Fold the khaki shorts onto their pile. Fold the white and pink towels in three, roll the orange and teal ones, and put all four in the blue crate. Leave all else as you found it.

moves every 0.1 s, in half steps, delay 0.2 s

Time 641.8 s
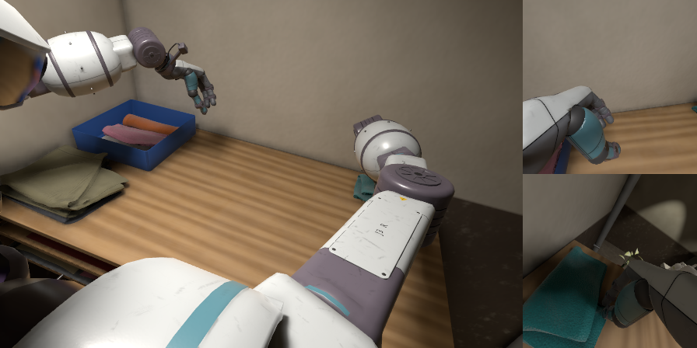C536 R617657452496600503590505457000t523545653i531565655m504558653e570582352 L466605489546588489477500403042t521473653i530411655m506410655e340578405

R484472494
R481474494502498499500
R482476496500498497500
R489484498
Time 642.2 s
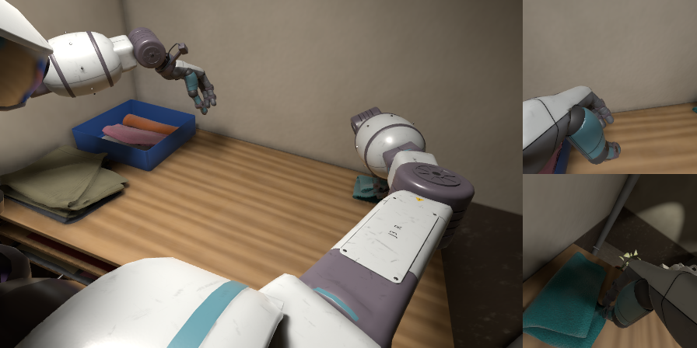C536 R614651452497600504591505458000t523545653i531565655m504558653e575579348 L466605489546588489477500403042t521473653i530411655m506410655e340578405

R493490500500500500500
hold
hold
hold
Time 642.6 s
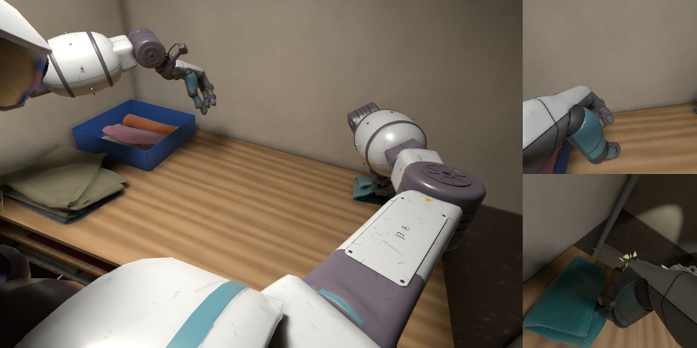C536 R611647451498600504591503459000t523545653i531565655m504558653e577578346 L466605489546588489477500403042t521473653i530411655m506410655e340578405

hold
hold
R494496499502498499500
R490488497
R485474493504498499500
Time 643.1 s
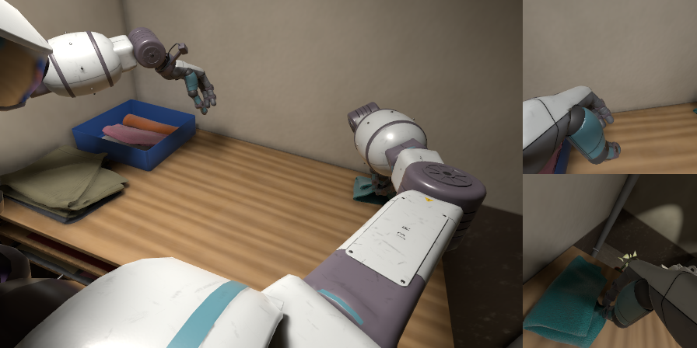C536 R611647451498600504591504458000t523545653i531565655m504558653e577577346 L466605489546588489477500403042t521473653i530411655m506410655e340578405

R477462492504498499500e524478478
R469452490507498500500e526472474
R466446490507498500500
R464442491506496498500
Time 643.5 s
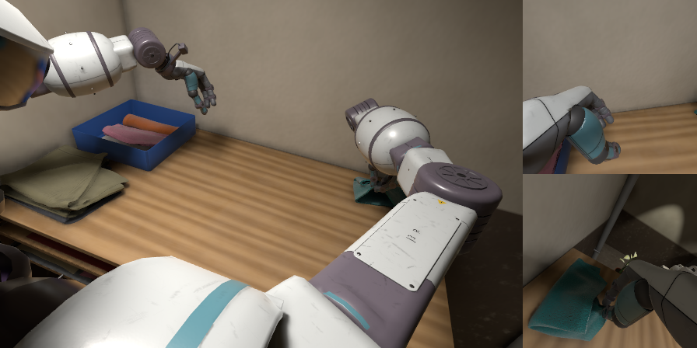C536 R608642450499600507592504460000t523545653i531565655m504558653e581575343 L466605489546588489477500403042t521473653i530411655m506410655e340578405

R464446491506496498500
R465444495506494498500
R466442497506494498500e514472485
R463446497505494497500e509472491
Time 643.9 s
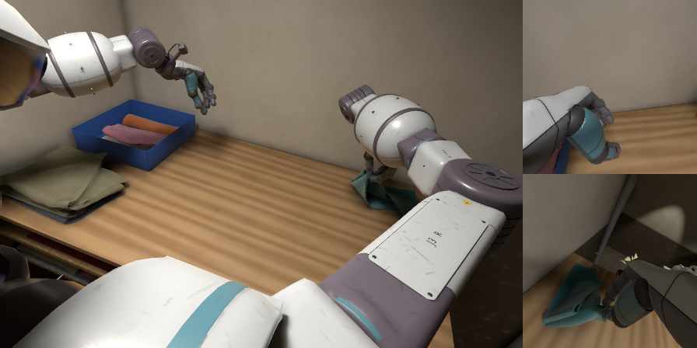C536 R601631448501599513593504462000t523545653i531565655m504558653e586570338 L466605489546588489477500403042t521473653i530411655m506410655e340578405

R464444498505494497500e505474494
R464442501505494497500e502474496
R466444500503494498500e502474499
R465446503503494498500e500476500
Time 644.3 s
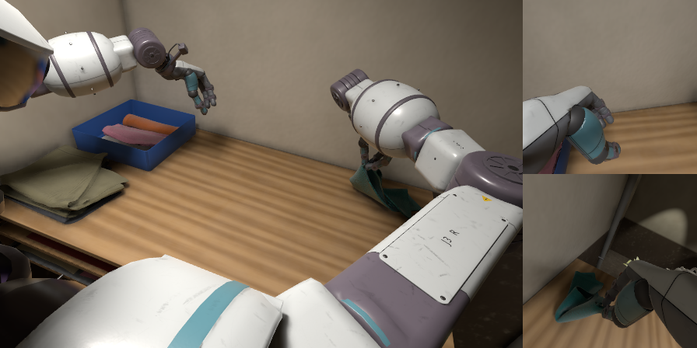C536 R593619448503598517594503467000t523545653i531565655m504558653e588565335 L466605489546588489477500403042t521473653i530411655m506410655e340578405

R465446503505492497500e500476500
R463442504504490495500
R463444504504490495500
R462446505504490495500t503536484
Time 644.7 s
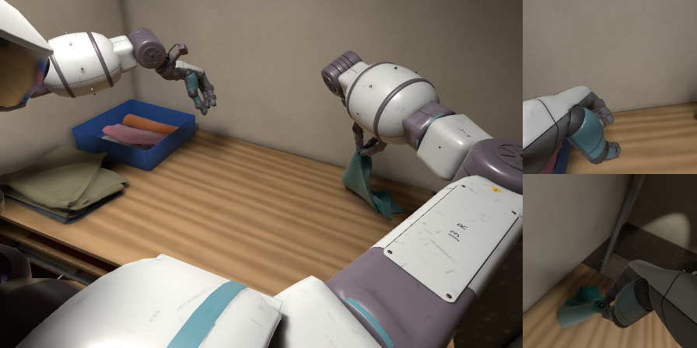C536 R587609448504598520596502470000t523545653i531565655m504558653e589559335 L466605489546588489477500403042t521473653i530411655m506410655e340578405

R463444507504490495500
R461446508501490494500e490470510
R464446508503490493500e490462507
R465450510503490493500e489456505
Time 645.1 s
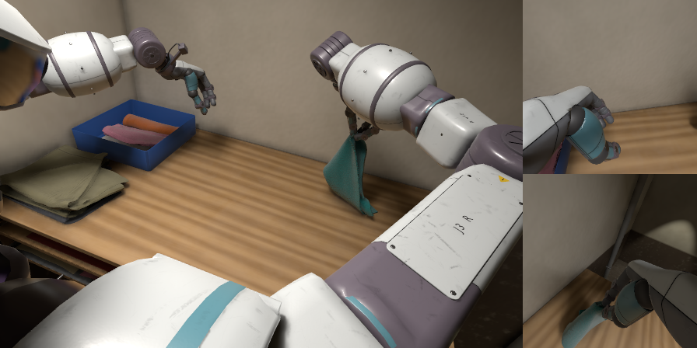C536 R578595449507597524598498478000t523545653i531565655m504557653e588554335 L466605489546588489477500403042t521473653i530411655m506410655e340578405

R471456508501490494500e488452504
R479470505500492497500e493464500
R488480504
R496494501500498500500
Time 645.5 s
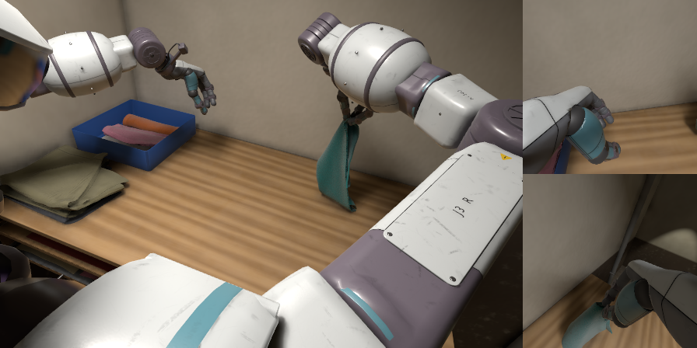C536 R572586451509596526599494485000t523545653i531565655m504557653e585546337 L466605489546588489477500403042t521473653i530411655m506410655e340578405

hold
hold
hold
hold
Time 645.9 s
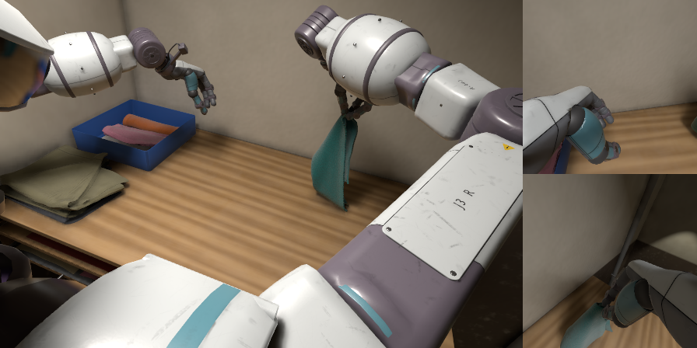C536 R570582451510596526599493487000t523545653i531565655m504557653e585543337 L466605489546588489477500403042t521473653i530411655m506410655e340578405

hold
hold
hold
hold
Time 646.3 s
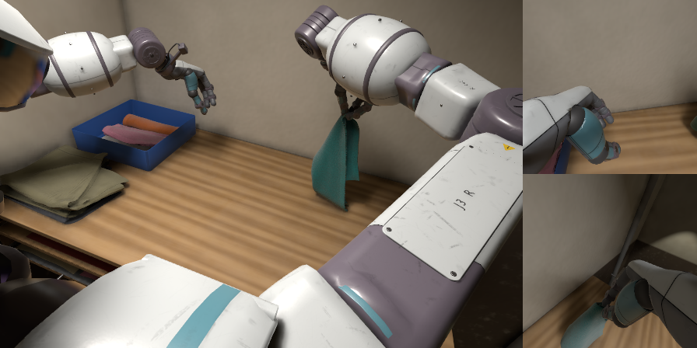C536 R570582451510596526599493487000t523545653i531565655m504557653e585543337 L466605489546588489477500403042t521473653i530411655m506410655e340578405

hold
hold
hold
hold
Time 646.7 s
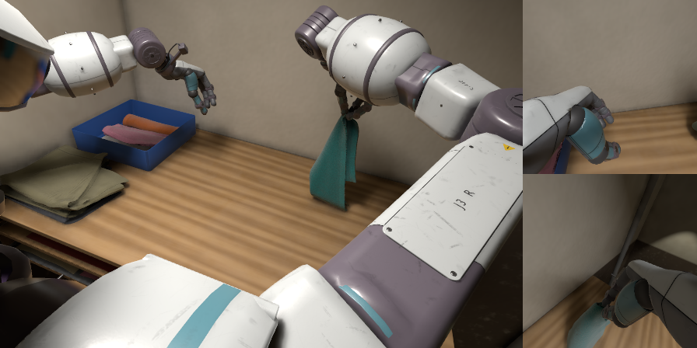C536 R570582451510596526599493487000t523545653i531565655m504557653e585543337 L466605489546588489477500403042t521473653i530411655m506410655e340578405

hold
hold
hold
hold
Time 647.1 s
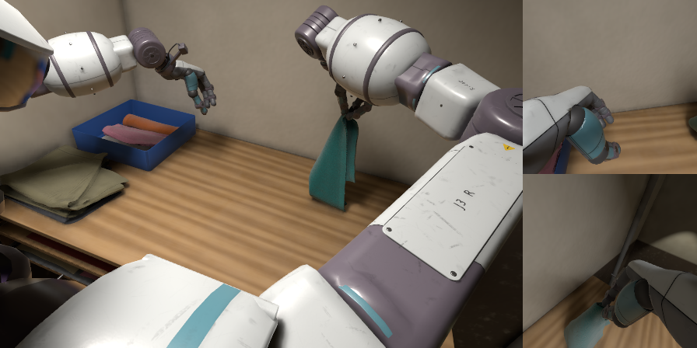C536 R570582451510596526599493487000t523545653i531565655m504557653e585543337 L466605489546588489477500403042t521473653i530411655m506410655e340578405

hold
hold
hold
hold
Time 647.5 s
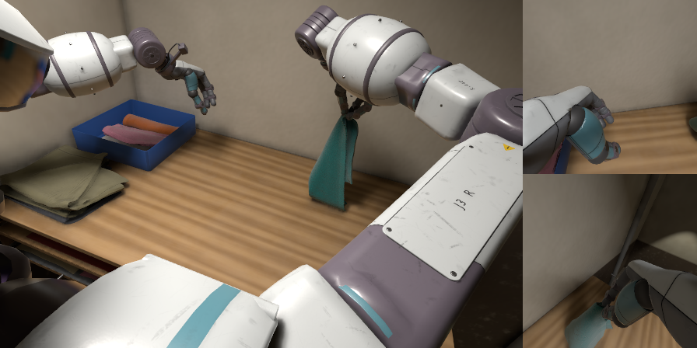C536 R570582451510596526599493487000t523545653i531565655m504557653e585543337 L466605489546588489477500403042t521473653i530411655m506410655e340578405

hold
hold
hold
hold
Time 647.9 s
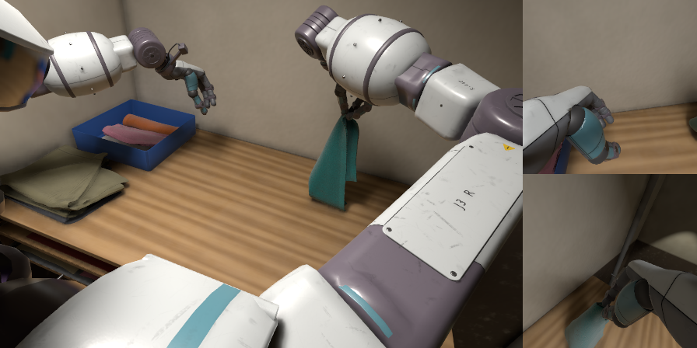C536 R570582451510596526599493487000t523545653i531565655m504557653e585543337 L466605489546588489477500403042t521473653i530411655m506410655e340578405

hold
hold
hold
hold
